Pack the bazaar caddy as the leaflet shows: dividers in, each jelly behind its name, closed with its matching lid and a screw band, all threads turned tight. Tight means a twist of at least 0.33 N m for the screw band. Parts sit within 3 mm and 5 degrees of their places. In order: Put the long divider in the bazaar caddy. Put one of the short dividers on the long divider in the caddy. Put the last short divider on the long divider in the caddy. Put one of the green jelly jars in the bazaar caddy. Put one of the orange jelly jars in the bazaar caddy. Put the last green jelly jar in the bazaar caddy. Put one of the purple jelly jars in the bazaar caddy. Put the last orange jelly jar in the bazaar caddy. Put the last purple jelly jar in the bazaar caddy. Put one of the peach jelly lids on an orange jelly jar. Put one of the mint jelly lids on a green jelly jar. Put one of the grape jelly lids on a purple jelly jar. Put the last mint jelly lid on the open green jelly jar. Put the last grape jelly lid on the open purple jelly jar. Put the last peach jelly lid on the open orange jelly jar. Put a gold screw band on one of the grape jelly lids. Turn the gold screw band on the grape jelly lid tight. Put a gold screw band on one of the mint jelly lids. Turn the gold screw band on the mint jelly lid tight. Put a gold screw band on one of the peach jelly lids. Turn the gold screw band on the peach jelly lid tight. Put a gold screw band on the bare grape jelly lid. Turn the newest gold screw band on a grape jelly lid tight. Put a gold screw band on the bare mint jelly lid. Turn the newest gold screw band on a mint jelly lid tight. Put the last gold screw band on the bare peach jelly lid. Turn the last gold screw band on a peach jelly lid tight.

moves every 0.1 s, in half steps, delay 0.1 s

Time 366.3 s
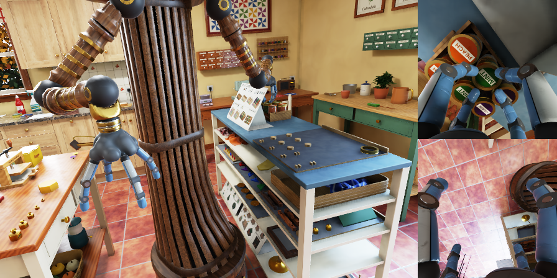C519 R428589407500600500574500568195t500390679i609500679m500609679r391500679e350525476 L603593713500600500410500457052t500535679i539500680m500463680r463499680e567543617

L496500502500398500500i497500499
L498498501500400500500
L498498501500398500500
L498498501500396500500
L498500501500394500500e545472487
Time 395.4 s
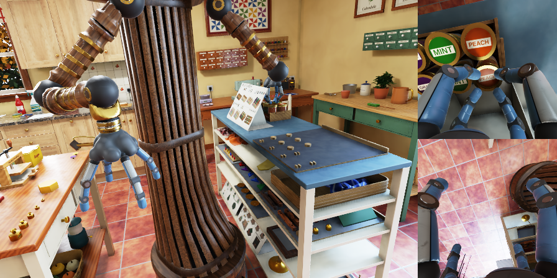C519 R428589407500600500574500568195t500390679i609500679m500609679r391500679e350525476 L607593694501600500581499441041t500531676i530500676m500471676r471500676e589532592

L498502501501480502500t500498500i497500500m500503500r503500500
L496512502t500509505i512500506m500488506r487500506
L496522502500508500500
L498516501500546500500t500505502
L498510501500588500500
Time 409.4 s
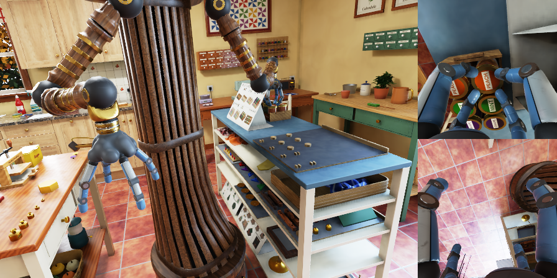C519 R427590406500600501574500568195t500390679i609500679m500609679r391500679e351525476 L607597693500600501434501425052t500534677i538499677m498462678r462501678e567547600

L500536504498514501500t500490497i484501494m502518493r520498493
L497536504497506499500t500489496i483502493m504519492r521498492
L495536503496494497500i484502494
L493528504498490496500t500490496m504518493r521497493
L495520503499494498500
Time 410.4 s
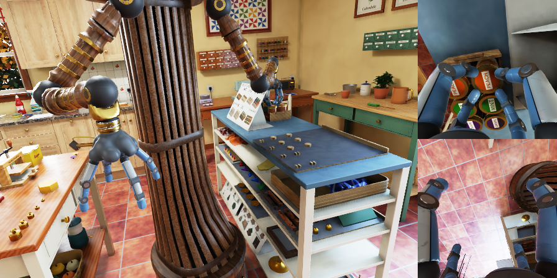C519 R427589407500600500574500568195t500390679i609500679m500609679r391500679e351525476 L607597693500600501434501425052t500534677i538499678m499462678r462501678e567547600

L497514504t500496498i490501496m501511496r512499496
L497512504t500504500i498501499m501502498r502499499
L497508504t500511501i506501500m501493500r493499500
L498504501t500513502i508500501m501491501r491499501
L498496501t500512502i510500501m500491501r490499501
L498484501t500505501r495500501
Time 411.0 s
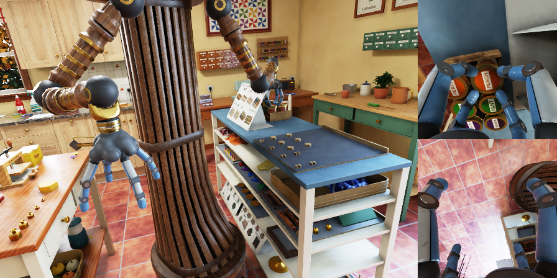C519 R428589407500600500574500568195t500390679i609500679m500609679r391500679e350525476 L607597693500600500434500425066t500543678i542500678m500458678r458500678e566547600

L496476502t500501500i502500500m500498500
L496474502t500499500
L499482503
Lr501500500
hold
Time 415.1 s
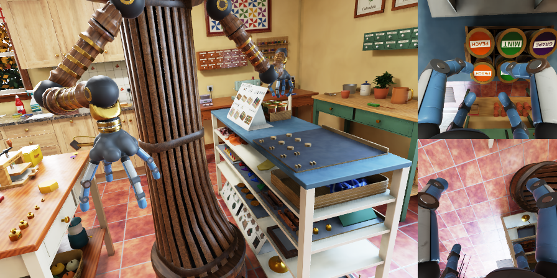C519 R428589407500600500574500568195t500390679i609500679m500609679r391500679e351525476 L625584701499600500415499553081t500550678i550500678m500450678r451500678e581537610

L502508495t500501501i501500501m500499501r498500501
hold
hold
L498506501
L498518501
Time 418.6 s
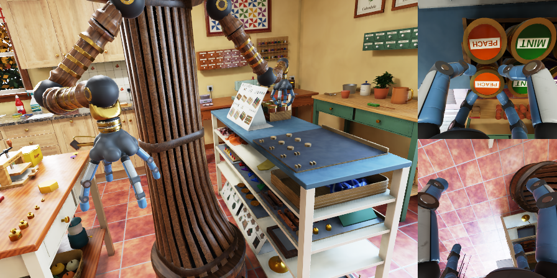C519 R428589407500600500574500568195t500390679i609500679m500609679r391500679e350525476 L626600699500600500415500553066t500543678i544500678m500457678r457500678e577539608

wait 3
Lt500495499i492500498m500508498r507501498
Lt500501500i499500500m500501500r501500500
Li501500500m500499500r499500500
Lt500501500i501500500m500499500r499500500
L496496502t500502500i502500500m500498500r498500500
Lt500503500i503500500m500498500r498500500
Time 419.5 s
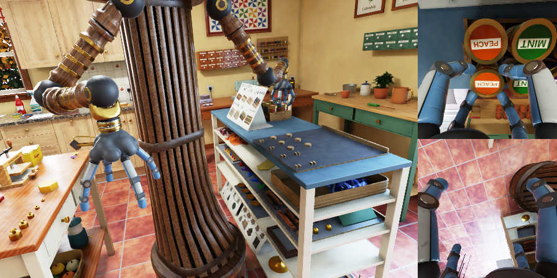C519 R428589407500600500574500568195t500390679i609500679m500609679r391500679e350525476 L626600698500600500415500553070t500545679i545500678m500455679r455500679e577539608

Lt500504499i504500499m500496499r496500499
Li502500499
Lt500502500i502500500m500497500r497500500
Lr498500501
Lt500501501i502500501r498500501
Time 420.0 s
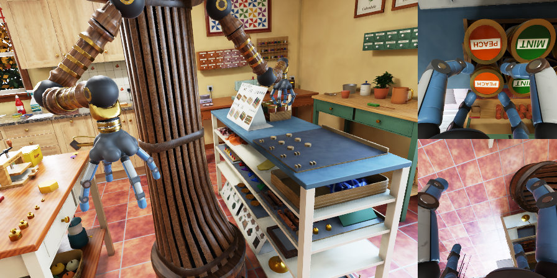C519 R428589407500600500574500568195t500390679i609500679m500609679r391500679e350525476 L626599698500600500415500553080t500550678i549500678m500450678r450500678e577539608

L497498499m500499501
hold
L498498501
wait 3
L496484502t500506500i506500500m500495500r494500500
L494466505t500511500i511500500m500489500r488500500
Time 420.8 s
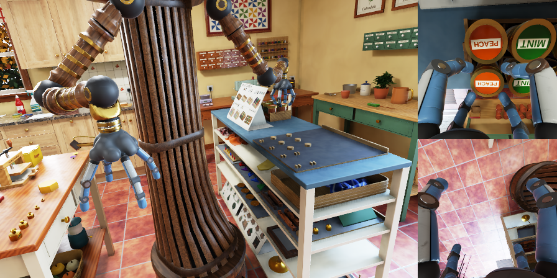C519 R428589407500600500574500568195t500390679i609500679m500609679r391500679e350525476 L626599698500600500415500553082t500550679i551500679m500449679r450500679e577539608

L485444514t500516500i516500500m500484500r484500500
L474424524t500516500i517500500m500483500r483500500
L460412537500498500500t500511500
L449410550
L446418553e519472544
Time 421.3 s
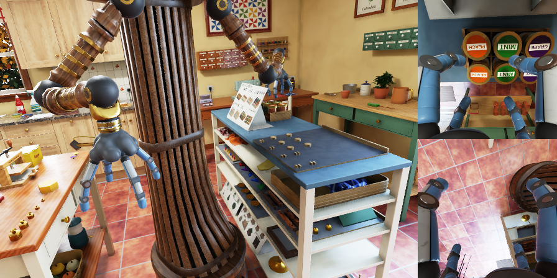C519 R428589407500600500574500568195t500390679i609500679m500609679r391500679e350525476 L620580705501600501415500553122t500571679i571500679m500429679r429500679e580537611

L450428549498498501500
L464448536
L477468522
L488484508
L495494503
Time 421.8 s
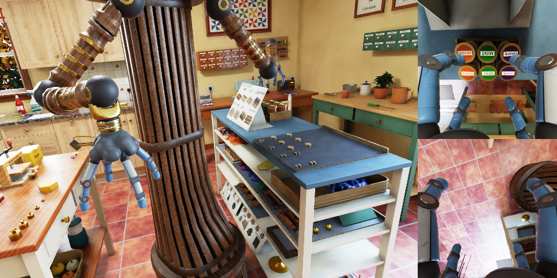C519 R428589407500600500574500568195t500390679i609500679m500609679r391500679e350525476 L610566715501600500415501552124t500572679i572500679m500428679r428500679e583531621

hold
hold
hold
hold
hold
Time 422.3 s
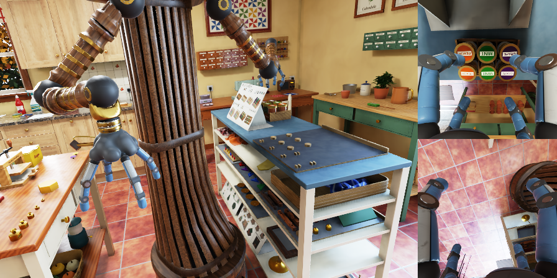C519 R428589407500600500574500568195t500390679i609500679m500609679r391500679e351525476 L610565715500600500415500552124t500572679i572500679m500428679r428500679e583531621

L498500501
hold
hold
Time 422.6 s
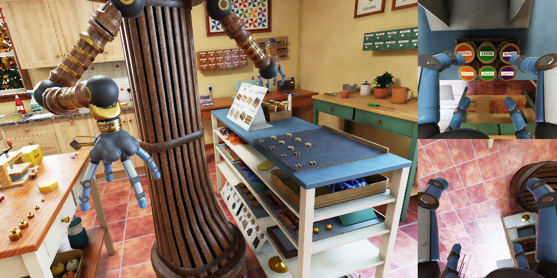C519 R428589407500600500574500568195t500390679i609500679m500609679r391500679e351525476 L610566715500600500415500552124t500572679i572500679m500428679r428500679e583531621

hold
hold
hold
hold
hold
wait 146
done
